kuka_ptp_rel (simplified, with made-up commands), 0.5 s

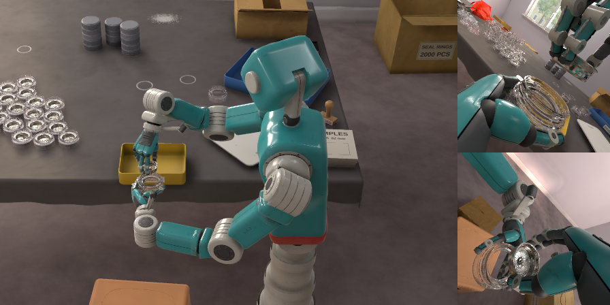R joints 56 24 -26 97 69 -97 -27, 380 -70 192, 0 1 -100, 31 95 1, 36, tips 10 7 82, 16 52 83, 4 53 83, -7 27 43, -14 26 38. L joints 33 -5 -10 62 89 -67 1, 377 -75 130, -42 -91 0, -91 42 3, 57, tips 9 1 82, 13 -67 82, 2 -64 84, -8 -59 80, -18 -59 72. Torso joints 313. Camera 132 1244 1311, 3 -78 -63, -100 -7 4

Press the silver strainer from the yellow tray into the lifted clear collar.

R: PTP_REL {A1 -5.76, A2 1.37, A3 0.82, A4 0.94, A5 -0.64, A6 4.73, A7 -3.74}
R: GRIP(32.8)
L: GRIP(42.6)
